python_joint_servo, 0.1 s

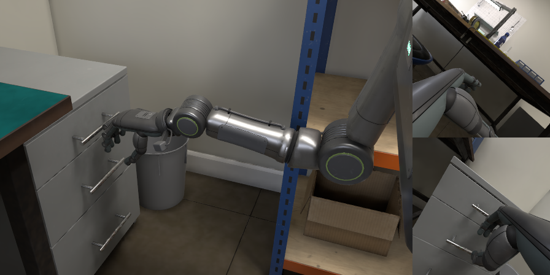R joints 8 7 91 -3 -36 12, 694 -303 152, 45 -3 -89, 89 -7 45, 43, tips 18 27 148, 25 85 149, 5 90 149, -15 86 145, -33 88 130. L joints -31 34 86 6 42 105, 362 493 213, 71 -70 -6, -69 -69 -22, 114, tips 18 13 147, 25 -124 148, 5 -124 149, -15 -125 145, -33 -123 122. Torso joints 484. Camera 202 418 711, 29 -81 -52, -94 -35 2
right.servo_j([0.145, 0.126, 1.594, -0.052, -0.626, 0.203])
right.gripper.move(0.043)
right.move_thumb(0.018, 0.027, 0.148)
right.move_index(0.025, 0.085, 0.149)
right.move_middle(0.005, 0.090, 0.149)
right.move_ring(-0.015, 0.086, 0.145)
right.move_little(-0.033, 0.088, 0.130)
left.servo_j([-0.536, 0.599, 1.509, 0.105, 0.734, 1.826])
left.gripper.move(0.114)
left.move_thumb(0.018, 0.013, 0.147)
left.move_index(0.025, -0.124, 0.148)
left.move_middle(0.005, -0.124, 0.149)
left.move_ring(-0.015, -0.125, 0.145)
left.move_little(-0.033, -0.123, 0.122)
torso.move(0.484)

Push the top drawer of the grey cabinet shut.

right.servo_j([0.115, 0.121, 1.528, -0.037, -0.451, 0.175])
right.gripper.move(0.042)
right.move_middle(0.005, 0.086, 0.149)
right.move_ring(-0.015, 0.085, 0.145)
left.servo_j([-0.537, 0.599, 1.508, 0.104, 0.735, 1.826])
